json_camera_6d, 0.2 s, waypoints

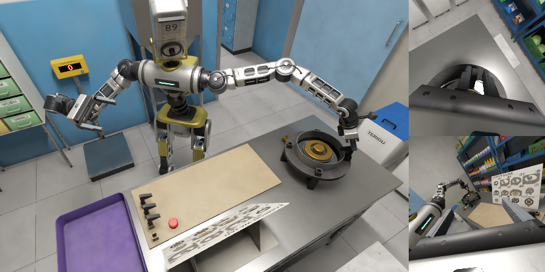R -363 -77 843, 98 21 -8, -22 86 -46, 110. L 655 41 1000, 47 72 51, -32 68 -66, 26. Base. Camera 946, -1 -70 -71
{"right": {"position": [-0.363, -0.077, 0.843], "rotation": [0.028, -0.461, -0.887, -0.220, 0.863, -0.455], "gripper": 0.110}, "left": {"position": [0.655, 0.041, 1.000], "rotation": [0.819, -0.151, -0.554, -0.322, 0.678, -0.661], "gripper": 0.026}, "base": [0.000, 0.000, 0.000]}

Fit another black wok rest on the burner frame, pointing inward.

{"right": {"position": [-0.363, -0.077, 0.843], "rotation": [0.028, -0.461, -0.887, -0.220, 0.863, -0.456], "gripper": 0.110}, "left": {"position": [0.627, 0.027, 0.976], "rotation": [0.794, -0.086, -0.602, -0.412, 0.653, -0.636], "gripper": 0.030}, "base": [0.000, 0.000, 0.000]}
